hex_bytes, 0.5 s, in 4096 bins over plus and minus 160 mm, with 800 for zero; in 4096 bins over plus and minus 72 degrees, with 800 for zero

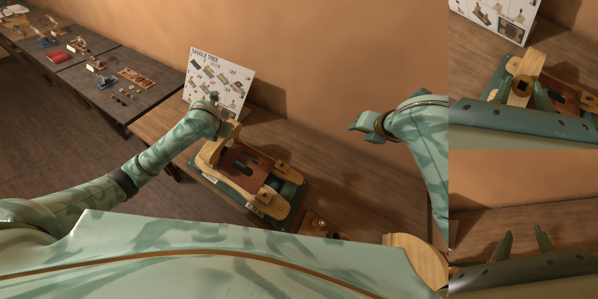R 449 377 321, 30 79 54, 88 0 -48, 45. L -9 433 368, 21 82 54, 93 1 -37, 43. Base. Camera 651, 0 84 55, 100 0 0

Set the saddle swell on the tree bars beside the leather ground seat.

8008008008008008009648168037FA8068048036FD800800800
